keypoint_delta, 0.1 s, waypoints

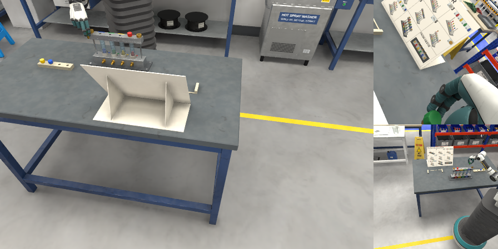R -506 601 1249, 0 100 -3, 36 -3 -93, 16, tips 15 32 124, 23 63 125, 6 62 125, -10 42 56, -22 42 51. Base. Camera 1663, 1 71 70, 100 -1 0

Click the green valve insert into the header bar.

R551490519505499491495501518t502529488i498485495m500486493r500500500l501499501 B500500500
